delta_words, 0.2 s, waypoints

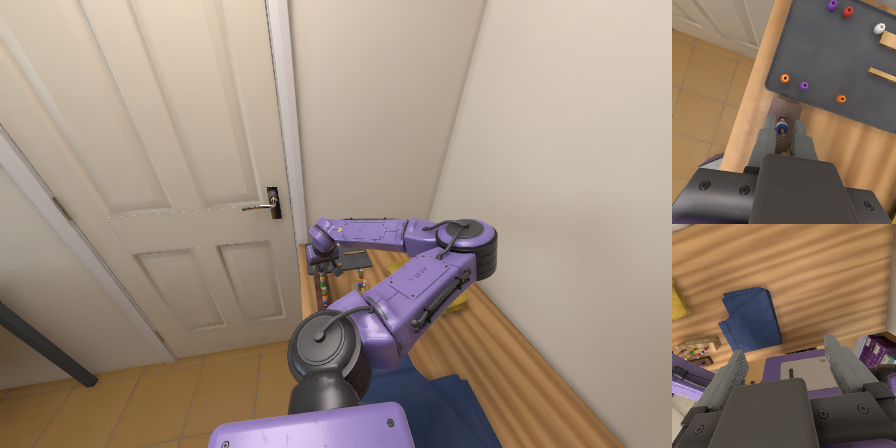R 299 139 -11, 0 100 0, 10 0 -99, 94. L -53 549 574, -12 93 35, 94 0 33, 21. Base. Head 84 33. Camera 635, 0 55 84, 100 0 0

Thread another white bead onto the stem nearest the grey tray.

R right 0 L right 2 up 43 away 2 B500500500
